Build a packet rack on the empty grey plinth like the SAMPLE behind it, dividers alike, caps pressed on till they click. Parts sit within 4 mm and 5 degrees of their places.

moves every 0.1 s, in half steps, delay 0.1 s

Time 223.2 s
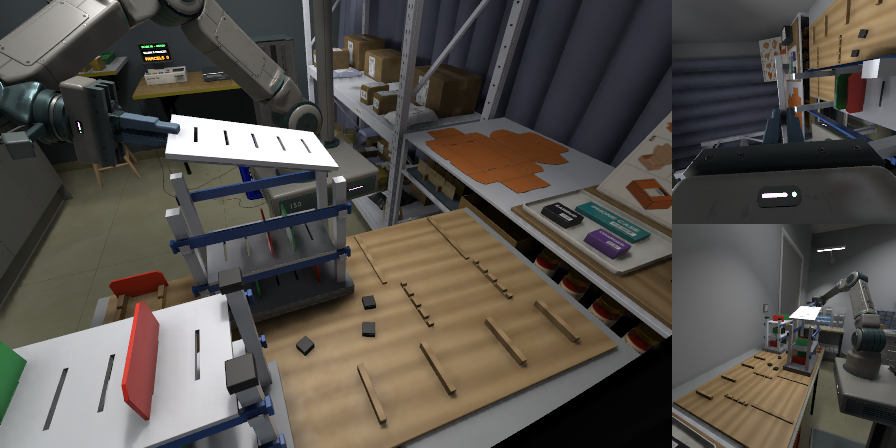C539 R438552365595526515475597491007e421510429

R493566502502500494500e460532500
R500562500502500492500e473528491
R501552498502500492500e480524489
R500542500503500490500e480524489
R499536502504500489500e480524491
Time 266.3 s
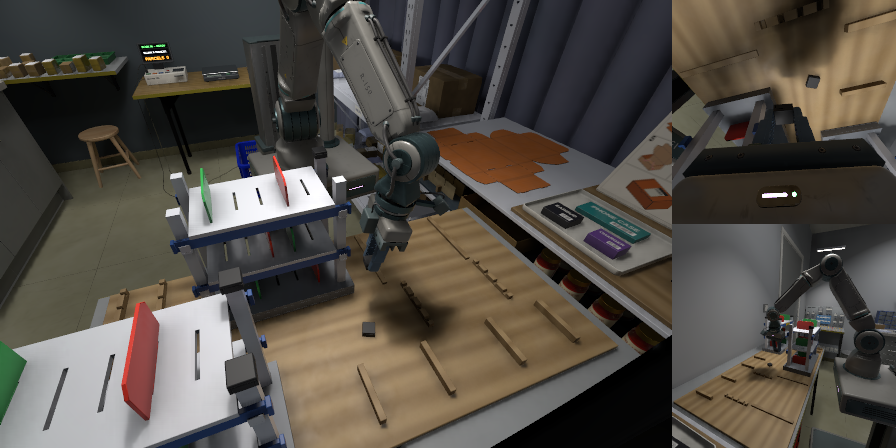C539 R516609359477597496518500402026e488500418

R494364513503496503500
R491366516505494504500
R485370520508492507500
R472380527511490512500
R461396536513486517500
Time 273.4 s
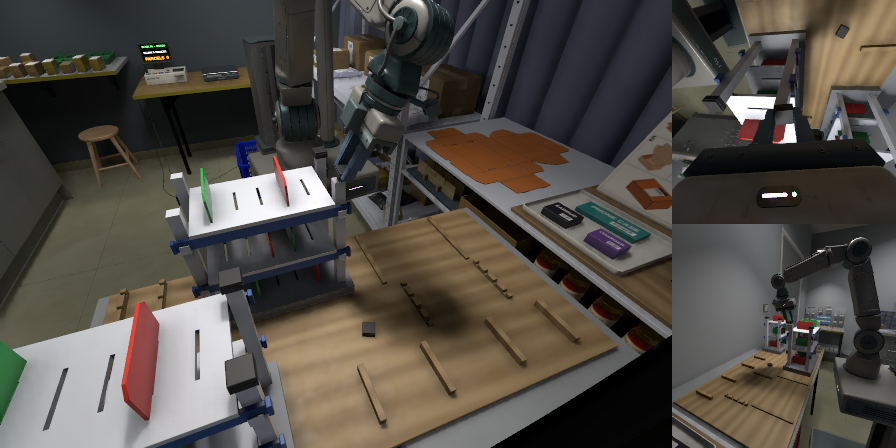C539 R502571370457590503530518406026e482491438

R492506504499500502500
R496508501
R498510499
R496508501
R492502504
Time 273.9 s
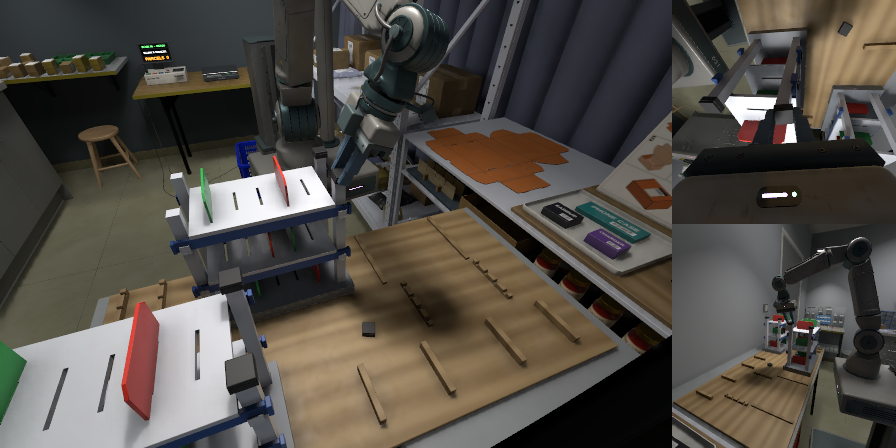C539 R501573371456590503530518406026e482491438

R492500506499502497500
R492500504499502496500
R495500503497500495500
R495500503497500495500
R495502503494500487500
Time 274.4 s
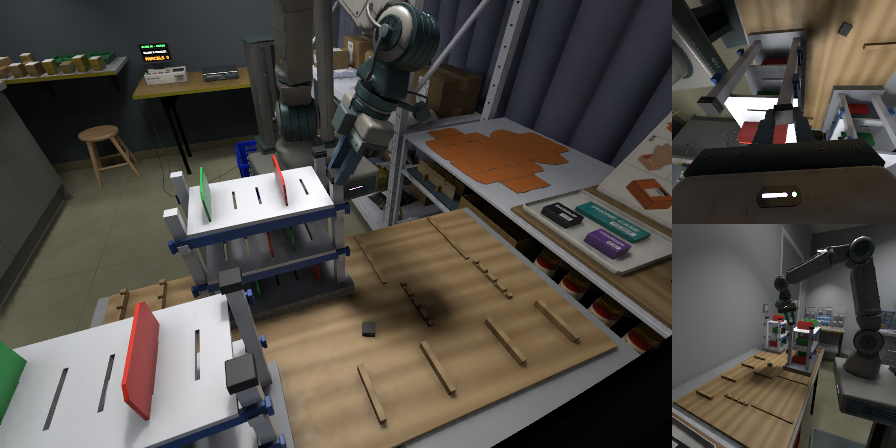C539 R499573372459591502530516406026e481490440

R496504501490500478500
R496504501487500475500
R497504501487500475500
R500506500491500482500
R500506500495500490500
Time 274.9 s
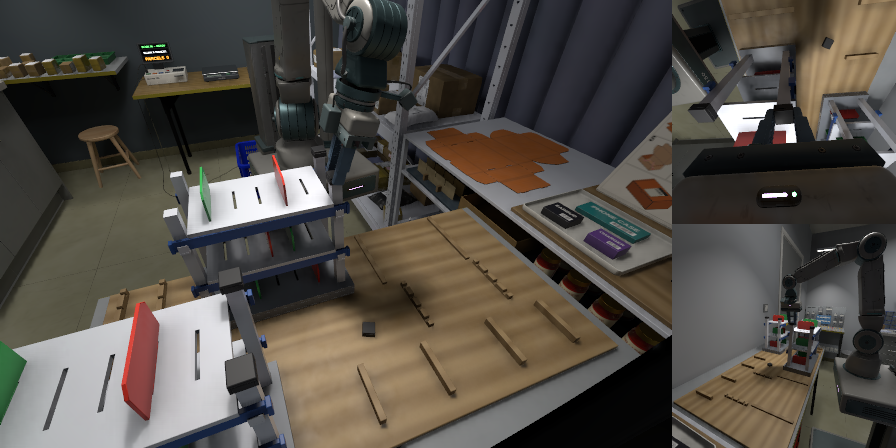C539 R498574372477597493532501405026e477487450

R504506499
R507504498
R509504499
R509502499
hold
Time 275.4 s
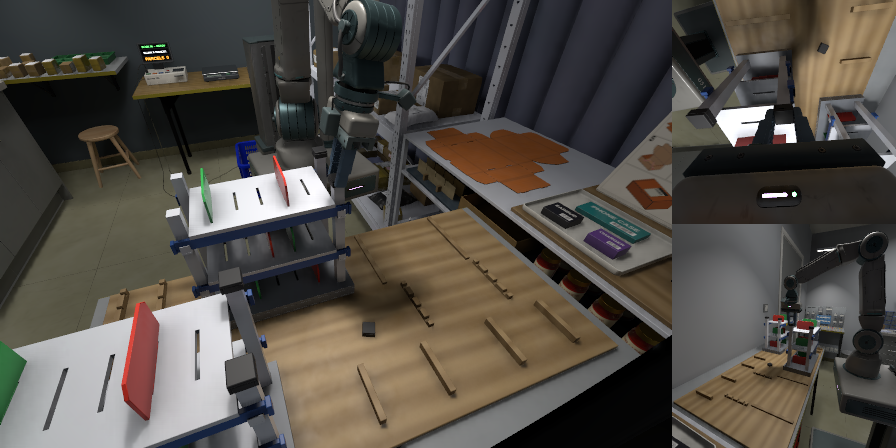C539 R500575372479597492532500405026e478487450

hold
hold
R500504500
R500508500
R500510500
R500512500
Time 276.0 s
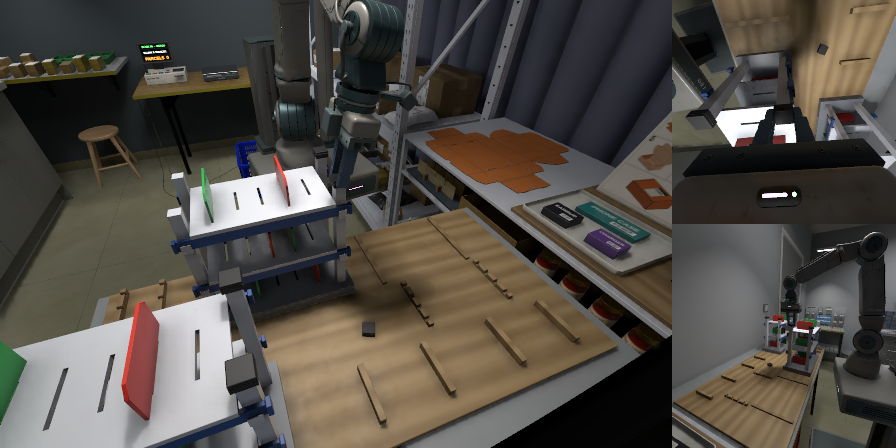C539 R500576372479597492532499405026e478488450

R500514500
R500512500
R498508499
R498504499
hold
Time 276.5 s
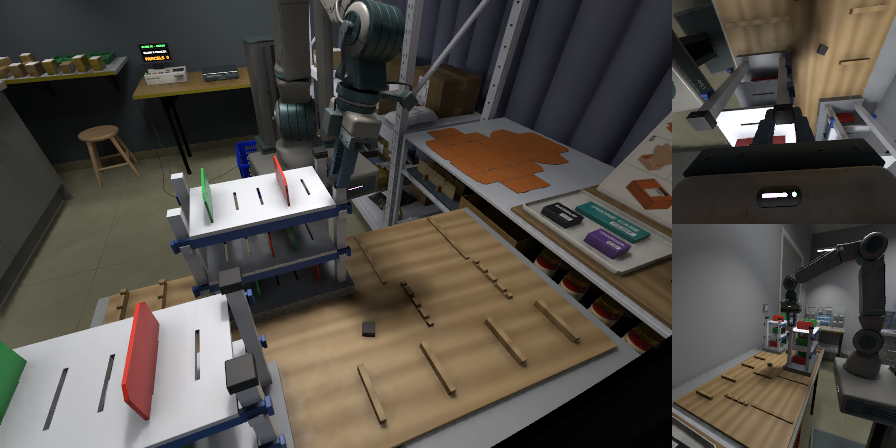C539 R500576372479597492532500405026e478488450

hold
R500500500
hold
hold
hold
R500500500500500500516
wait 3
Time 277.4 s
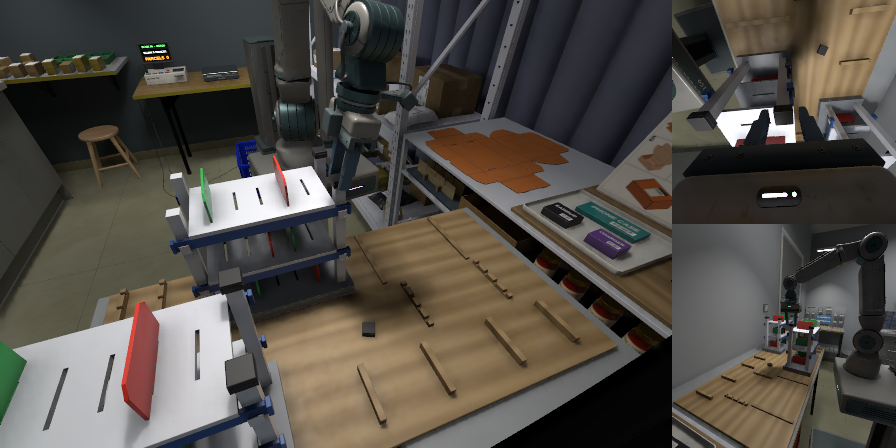C539 R500576372479597492532500405042e478488450

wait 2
R502484501
R508468501
R519458493501506498500
R529464482501512496500
R543488459502514492500
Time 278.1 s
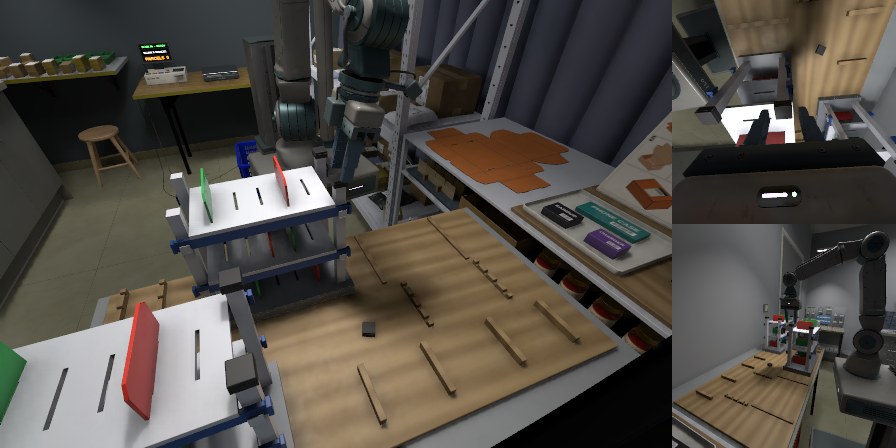C539 R502570372479598493531499405042e478487451

R552522443502516492500
R545562437501520498500
R532590439499524504500
R517610447498524506500
R509618452498520506500
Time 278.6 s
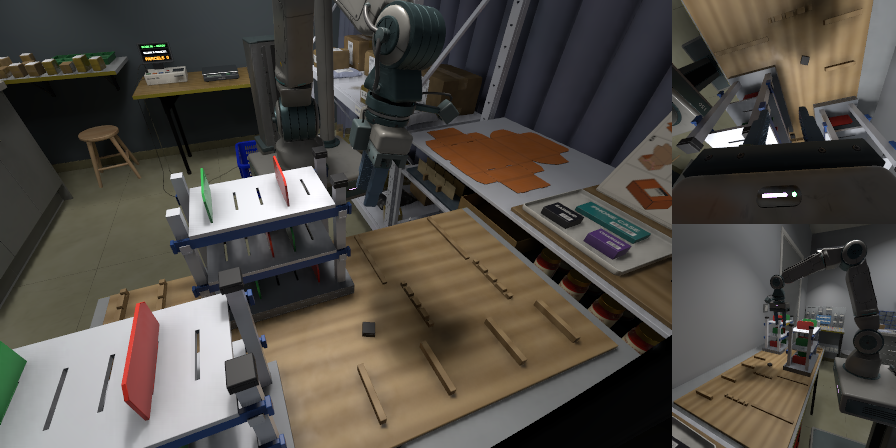C539 R512578359481598497515500401042e482493432

R505622458499516504500
R504622461497512501500
R503624463498510499500
R500624466501508498500
R502622469501508498500
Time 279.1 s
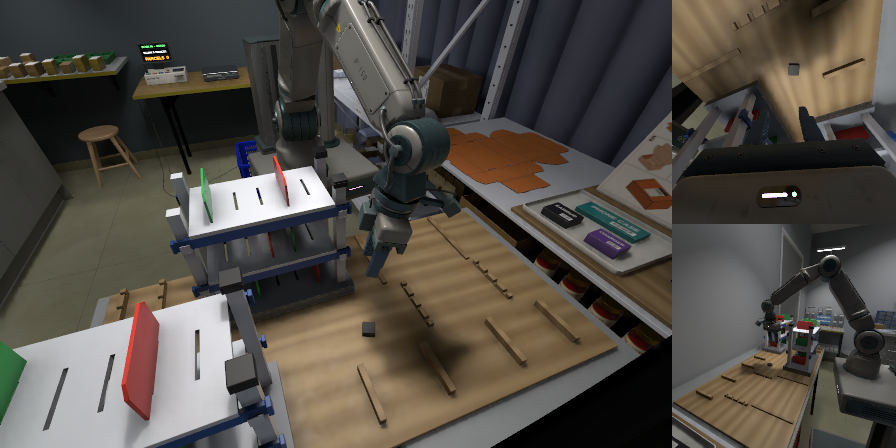C539 R514612347478598499501499400042e490508407

R502618473499508497500
R502604482498508499500
R499586489498508499500
R500558494
R501536498
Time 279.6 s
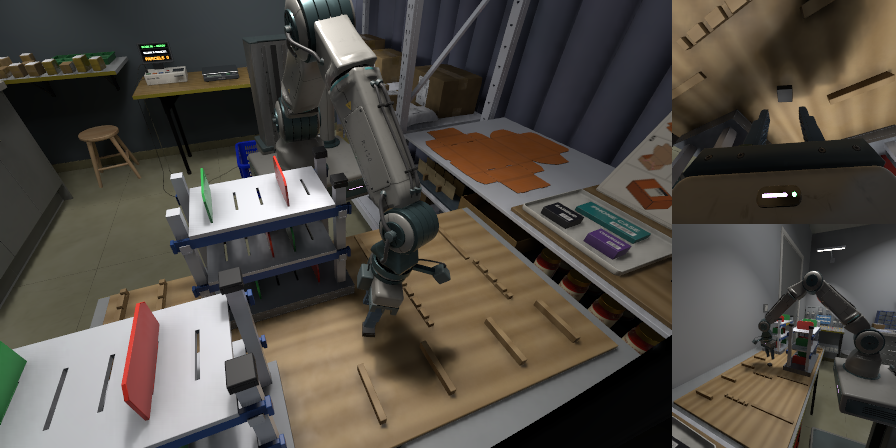C539 R514638341479598501494499400042e495521395

R502516501500500500500
hold
R500500500
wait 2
R501514498500506500500
R501528498500510500500
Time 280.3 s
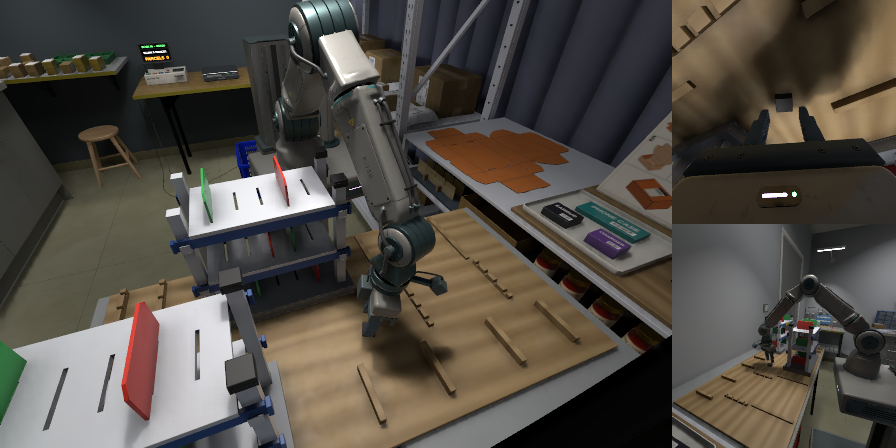C539 R514641341479598501494499400042e496523394

R503536499
R503528499
R500516500
hold
hold
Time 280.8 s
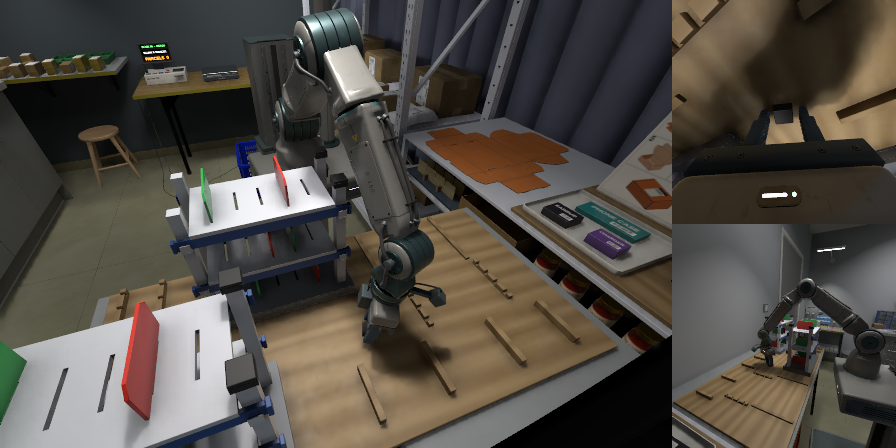C539 R515648341479598502489499401042e498527392

hold
R500500500500500500460
R500500500500500500460
R500500500500500500460
hold
hold
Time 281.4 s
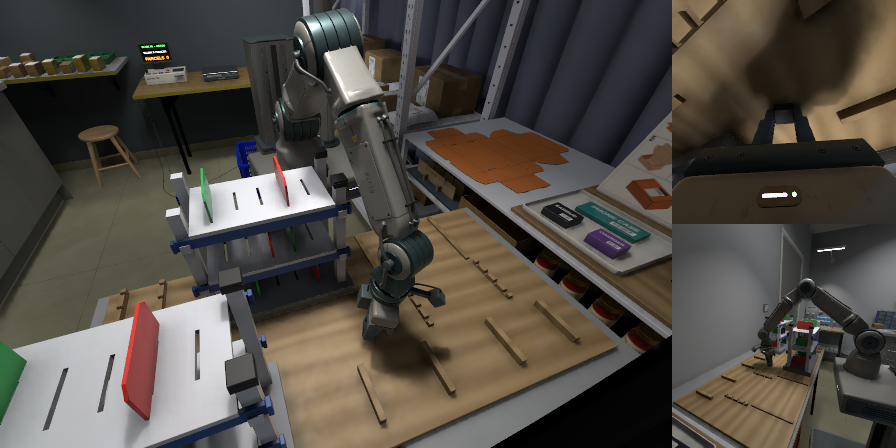C539 R515648341479598502489499401026e498527392

hold
R500480500
R496458499
R483430501501496496500
R465414504504492495500
R441400502504490493500
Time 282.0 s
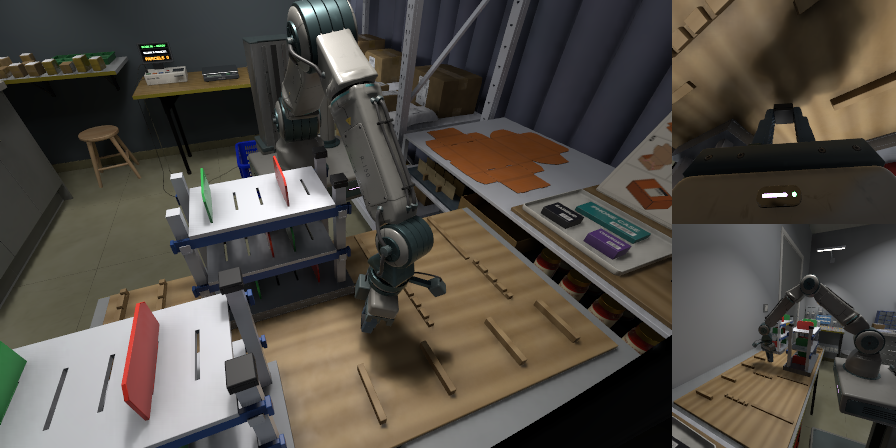C539 R512636341481598502492500400026e492519396

R424396503506492494500
R413396504506492494500
R410396505506492496500
R408396504506490496500
R408398504506488496500
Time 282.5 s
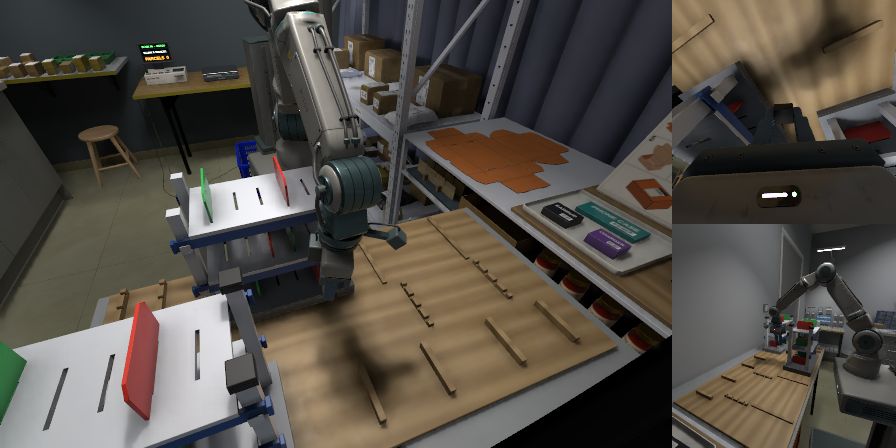C539 R493612342485599505499504400026e479507406

R409398502506486494500
R408398504506484494500
R406398504506484494500
R406402506508484496500
R401406506508484496500
